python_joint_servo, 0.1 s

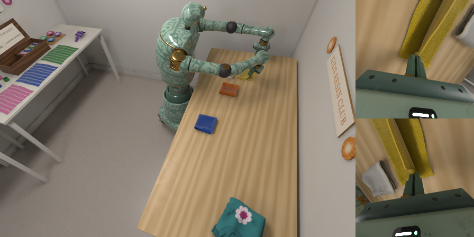R joints 93 2 -76 46 -123 111 116, 601 4 854, -21 27 -94, 92 -28 -29, 3. L joints 92 20 -68 41 133 -129 -13, 633 211 853, -25 -22 -94, -95 -14 29, 2. Torso joints 218. Base. Camera 451 -1263 1894, -22 56 -80, 96 26 -8
right.servo_j([1.629, 0.039, -1.328, 0.810, -2.144, 1.935, 2.022])
right.gripper.move(0.003)
left.servo_j([1.604, 0.349, -1.187, 0.718, 2.319, -2.249, -0.229])
left.gripper.move(0.002)
torso.move(0.218)
base.move(0.000, 0.000, 0.000)

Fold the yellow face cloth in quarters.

right.servo_j([1.619, -0.014, -1.338, 0.678, -2.138, 1.921, 1.977])
right.gripper.move(0.000)
left.servo_j([1.604, 0.273, -1.182, 0.561, 2.255, -2.216, -0.308])
left.gripper.move(0.001)
